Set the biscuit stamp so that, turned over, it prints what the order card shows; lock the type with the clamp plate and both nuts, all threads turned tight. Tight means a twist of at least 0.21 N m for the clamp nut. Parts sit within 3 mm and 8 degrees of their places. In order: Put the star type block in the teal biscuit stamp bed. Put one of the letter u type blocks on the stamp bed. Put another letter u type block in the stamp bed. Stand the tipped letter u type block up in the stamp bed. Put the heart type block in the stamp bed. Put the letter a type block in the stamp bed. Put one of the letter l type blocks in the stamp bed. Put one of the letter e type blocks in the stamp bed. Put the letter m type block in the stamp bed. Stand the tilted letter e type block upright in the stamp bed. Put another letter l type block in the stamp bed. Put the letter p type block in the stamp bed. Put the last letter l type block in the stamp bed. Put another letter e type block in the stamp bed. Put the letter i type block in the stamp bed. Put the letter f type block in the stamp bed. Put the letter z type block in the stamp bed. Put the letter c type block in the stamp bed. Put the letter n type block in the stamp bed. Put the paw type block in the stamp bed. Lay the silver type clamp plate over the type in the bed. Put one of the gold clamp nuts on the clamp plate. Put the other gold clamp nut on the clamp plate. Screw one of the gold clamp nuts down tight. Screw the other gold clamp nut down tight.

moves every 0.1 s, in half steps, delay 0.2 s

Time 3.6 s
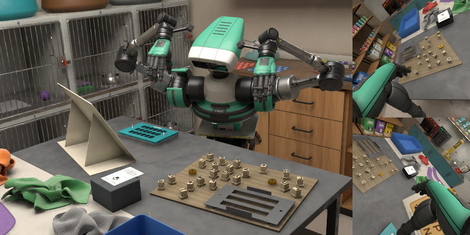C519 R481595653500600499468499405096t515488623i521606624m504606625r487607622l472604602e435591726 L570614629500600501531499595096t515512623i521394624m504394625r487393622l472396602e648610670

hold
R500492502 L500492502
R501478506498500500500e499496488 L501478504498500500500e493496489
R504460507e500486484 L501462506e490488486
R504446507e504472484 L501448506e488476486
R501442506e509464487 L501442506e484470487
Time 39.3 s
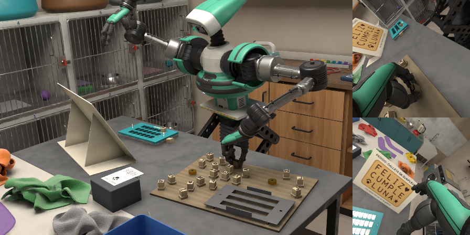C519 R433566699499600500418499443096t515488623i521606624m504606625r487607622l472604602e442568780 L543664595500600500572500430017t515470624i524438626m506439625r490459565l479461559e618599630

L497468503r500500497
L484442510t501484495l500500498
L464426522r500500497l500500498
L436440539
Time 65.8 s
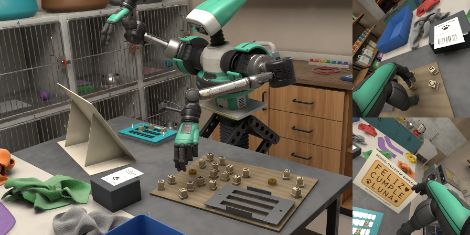C519 R433566699499600500418499443096t515488623i521606624m504606625r487607622l472604602e442568780 L499653563500600500523500597031t515476624i524430626m507431625r490459566l479461560e585591615

Le500492500
hold
hold
hold
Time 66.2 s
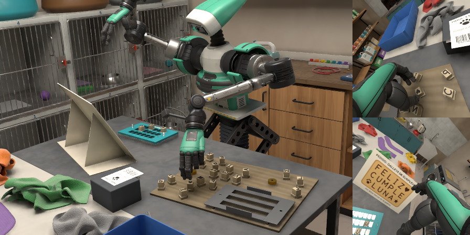C519 R433566699499600500418499443096t515488623i521606624m504606625r487607622l472604602e442568780 L501655558500600500520500598031t515476624i524430626m507431625r490459566l479461560e584590615

hold
L502522500500502500500
L506544499i500501500m500501500e502522500
L507550496502502500500t501495499i499503499m500503499r500500499l500500499e501528498
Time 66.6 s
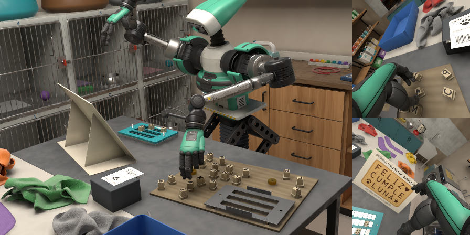C519 R433566699499600500418499443096t515488623i521606624m504606625r487607622l472604602e442568780 L501656558500600500521500598031t515476624i524430626m507431625r490459566l479461560e584591615

L503536497t500498500i500503500m500503500r499500500l500499500e502516500
L500520500t500493500i500507500m500505500l500500501
Lt500491500i500509500m500504500l500500501
Lt500497500i500505500m500505500
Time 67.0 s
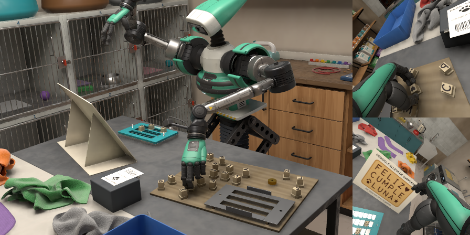C519 R433566699499600500418499443096t515488623i521606624m504606625r487607622l472604602e442568780 L502664558501600500522499598024t515473624i524434625m507434625r490459566l479461560e584594615

Lt500502500i500501500m500505500
Lt501497499i499503499m500501499l500500499
Lt501488497i499505498m499502498r500500498l500500498
Lt502481495i499508498m499504498r500500497l501500497
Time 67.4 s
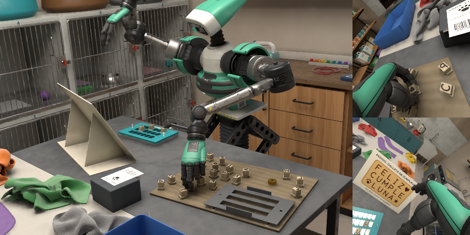C519 R433565699499600500418499443096t515488623i521606624m504606625r487607622l472604602e442568780 L502664558500600500522500598019t515472624i524438626m507438626r490459566l479461560e584594615

L500496500i499509497m499506497
L500484500t502484495m500507497r500500497l501499497
L499468502498502500500i498510497m500508497r500500497
L496442516498514500500l501500498
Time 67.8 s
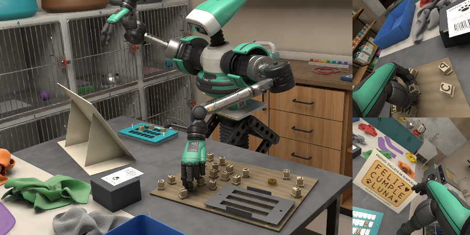C519 R433566699499600500418499443096t515488623i521606624m504606625r487607622l472604602e442568780 L502663558500600500522500598015t514468624i524439625m506437625r490460563l479461557e584594615

L490426534500530500500r500500497l500500498
L480438559500552500500
L473468581500572500500t502484495r500499497l500500498
L464488602500594500500
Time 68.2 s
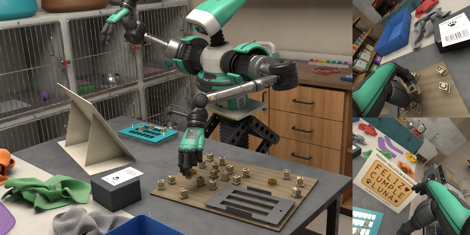C519 R433566699499600500418499443096t515488623i521606624m504606625r487607622l472604602e442568780 L500651564500600500540500592015t514468624i524439626m506437625r490460560l479460554e590593616

L460492616502606500500r500499498l500499498e531504507
L456496625502612500500e511498503
L456496625500614500500e493494498
L456498627500616502500r500499499l500499499e473494492
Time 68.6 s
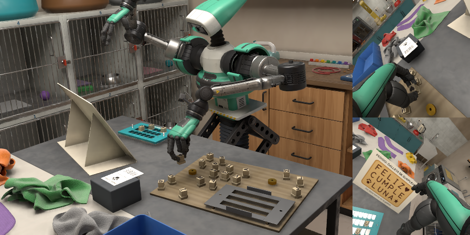C519 R433565699499600500418499443096t515488623i521606624m504606625r487607622l472604602e442568780 L492649586501600500589499545015t514468624i524439626m506437625r490459557l478459552e595594618

L456498625502614501500
L454502625502614500500
L454504625502614500500
L454504627502614500500e398494487
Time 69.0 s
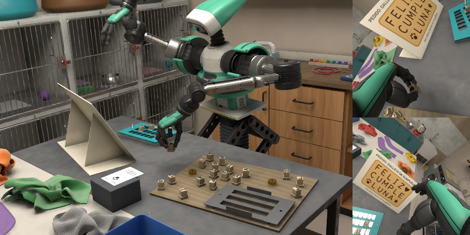C519 R433566699499600500418499443096t515488623i521606624m504606625r487607622l472604602e442568780 L485649608500600499597499478015t514468624i524439626m506437625r490458556l478458551e591593616

L454504627502614500500e377492495
L454506627502614500500e367492505
L456506627502614500500e358500518
L456510627502614500500e350508534
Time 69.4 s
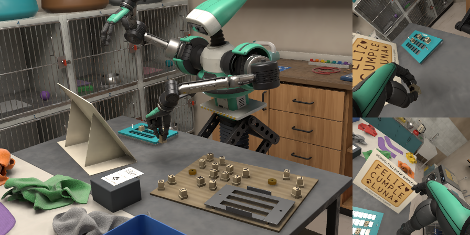C519 R433565699499600500418499443096t515488623i521606624m504606625r487607622l472604602e442568780 L475650636500600499544499410015t514468624i524439626m506438625r490458556l478458551e564591614

L458510624502612500500e348510551
L460510616500604500500e360510565
L464514602500592500500e378510573
L473514579500570500500e407510565
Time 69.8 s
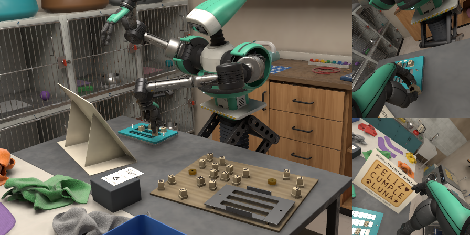C519 R433566699499600500418499443096t515488623i521606624m504606625r487607622l472604602e442568780 L467651658500600500477500403015t514468624i524439626m506438625r490458556l478458551e542592620

L483516556500548500500e438510549
L492510527500526502500e471506524
L498504509
hold
